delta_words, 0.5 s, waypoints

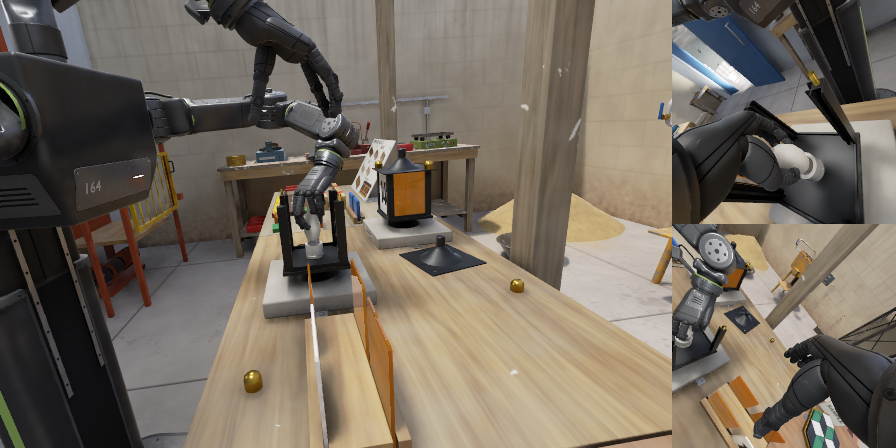R -53 -24 448, 0 100 0, 91 0 40, 81, tips 13 -10 103, 18 89 104, 3 90 105, -11 90 102, -24 88 86. L -66 186 678, 0 100 0, 64 0 76, 28, tips 12 -20 104, 20 -61 106, 5 -60 105, -8 -34 48, -18 -34 44. Base. Camera 339, -2 28 96, 100 8 0

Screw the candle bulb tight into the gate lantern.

R left 1 away 2 tipaway 0t500500500 L left 1 up 2 away 1 cw 7 open 6t501503500i500496500m500497500r500500500l500500500 B500500500
